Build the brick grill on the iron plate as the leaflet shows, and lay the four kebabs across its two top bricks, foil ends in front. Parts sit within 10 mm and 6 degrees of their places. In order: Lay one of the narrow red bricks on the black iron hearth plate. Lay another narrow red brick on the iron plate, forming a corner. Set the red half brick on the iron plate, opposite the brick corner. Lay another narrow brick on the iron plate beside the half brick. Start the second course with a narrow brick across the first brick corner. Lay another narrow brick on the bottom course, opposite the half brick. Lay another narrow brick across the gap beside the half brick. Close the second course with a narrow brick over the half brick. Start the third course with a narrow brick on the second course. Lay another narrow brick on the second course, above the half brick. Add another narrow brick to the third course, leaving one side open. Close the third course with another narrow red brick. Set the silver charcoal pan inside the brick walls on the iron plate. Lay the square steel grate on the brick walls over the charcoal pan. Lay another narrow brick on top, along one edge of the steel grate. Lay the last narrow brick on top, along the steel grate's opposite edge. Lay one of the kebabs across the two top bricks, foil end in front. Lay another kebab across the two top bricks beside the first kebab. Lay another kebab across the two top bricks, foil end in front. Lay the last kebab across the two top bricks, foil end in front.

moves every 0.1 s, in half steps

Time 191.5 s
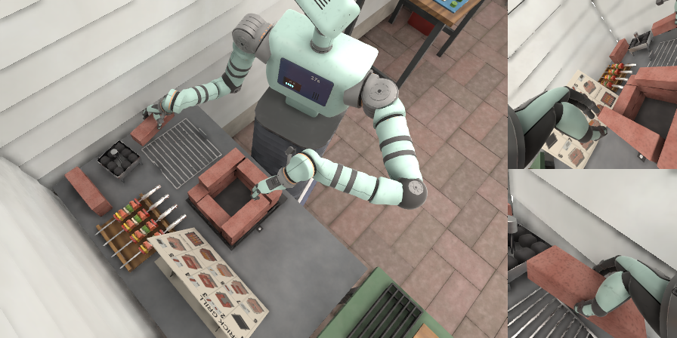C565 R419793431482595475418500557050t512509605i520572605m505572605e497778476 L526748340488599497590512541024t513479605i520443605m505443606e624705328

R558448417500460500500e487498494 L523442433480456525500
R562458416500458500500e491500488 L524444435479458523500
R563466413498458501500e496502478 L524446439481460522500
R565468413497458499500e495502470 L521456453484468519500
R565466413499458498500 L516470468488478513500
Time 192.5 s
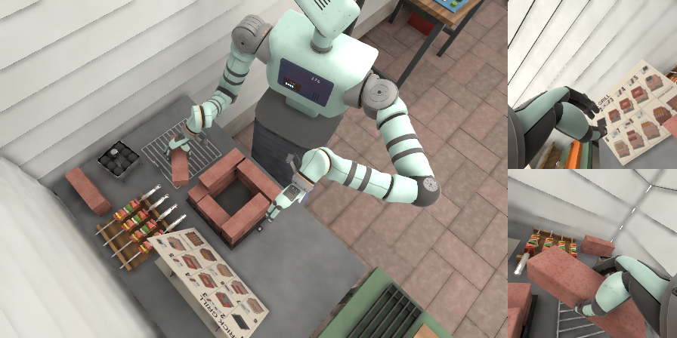C565 R453777383505595470402500483050t512509605i520572605m505572605e491777460 L532732319472591468559542569024t513479605i520443605m505443606e631703329

R563472413500458500500
R565478413500458500500
R565482413497456499500 L503496503
R564484411497456499500e473476448
R562488416497460499500e473474448
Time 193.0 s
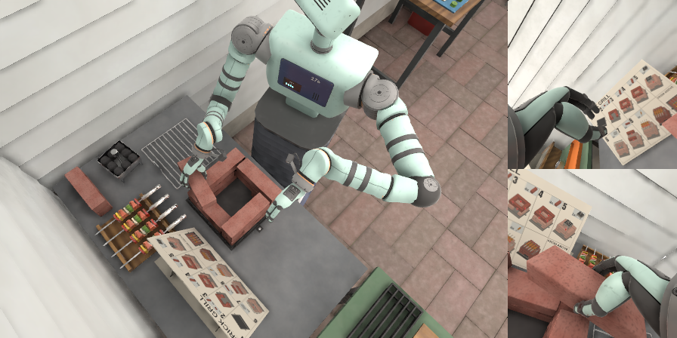C565 R471774358516595475416500445050t512509605i520572605m505572605e486772446 L532732319472591468559542569024t513479605i520443605m505443606e631703329

R549490434497468499500
R534490455497478499500
R517488478497488499500
R505488496t505538488i498479497
R501490504
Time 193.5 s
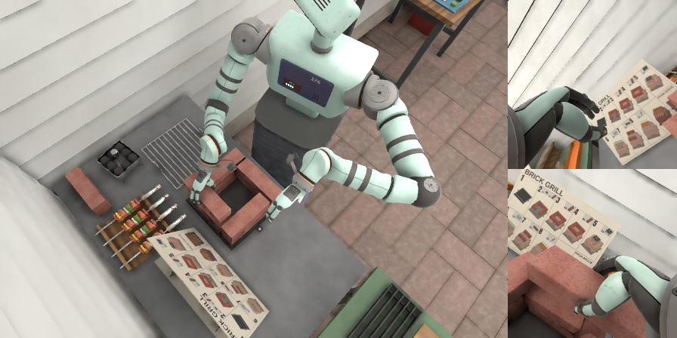C565 R479774347521595478428500431050t512509605i520572605m505572605e484769439 L532732319472591468559542569024t513479605i520443605m505443606e631703329

hold
hold
hold
hold
R500490504 L500496504
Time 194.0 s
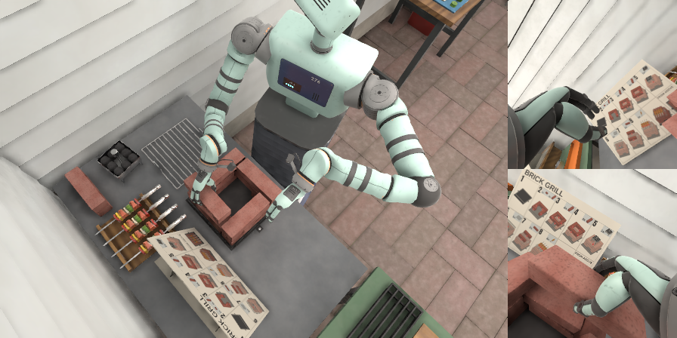C565 R479774347521595478428500431050t513509605i519572605m504572605e484769439 L532732319472591468559542569024t513479605i520443605m505443606e631703329

hold
hold
hold
R500520504500498500500
R500548504500496500500
R500556504500496500500
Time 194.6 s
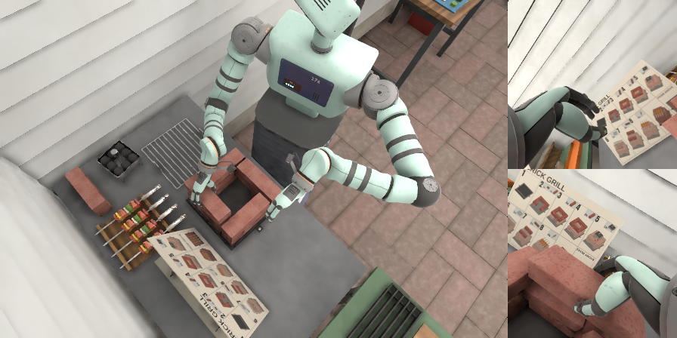C565 R479780347522595478429500430050t513509605i519572605m504572605e483770442 L532732320472591468559542569024t513479605i520443605m505443606e631703329

R500552504
R500538504
R500520504
R501504504
hold
